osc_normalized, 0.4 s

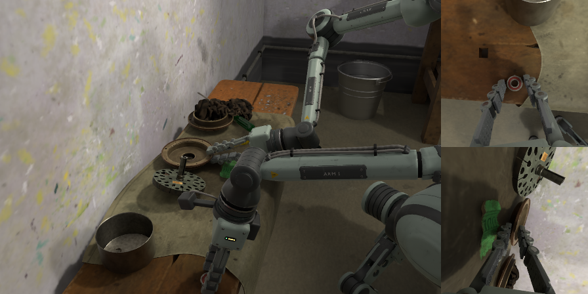R 510 -487 35, 69 -64 -34, 25 -23 94, 17. L 701 -149 26, 24 -14 -96, -50 -86 0, 42. Camera 916 304 614, -40 -75 -53, -88 48 -2

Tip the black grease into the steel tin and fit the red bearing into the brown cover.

[-0.003, 0.002, 0.000, 0.000, 0.000, 0.010, 1.00, 0.000, -0.001, -0.001, 0.000, 0.000, 0.000, 0.96]
